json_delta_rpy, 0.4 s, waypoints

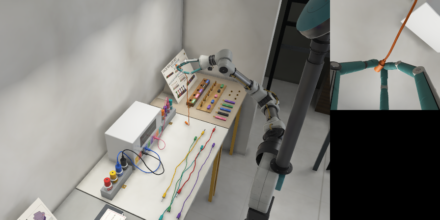R 686 -487 1394, 91 16 -39, -19 98 -3, 6, tips 0 -21 197, 2 1 200, -4 0 201. Base. Camera -9 978 2341, 37 -69 -62, -88 -47 0

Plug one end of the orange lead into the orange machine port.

{"arm": {"position": {"x": -8.2, "y": 81.1, "z": -43.4}, "rotation": {"roll": -1.3, "pitch": 7.0, "yaw": 5.3}, "grip": 0.18, "thumb": {"thumb_x": 0.0, "thumb_y": 17.4, "thumb_z": -5.2}, "index": {"index_x": -28.3, "index_y": -15.1, "index_z": -15.2}, "middle": {"middle_x": 31.1, "middle_y": -16.1, "middle_z": -17.1}}, "base": {"forward": 0.1, "left": 0.0, "turn_left": 0.0}}
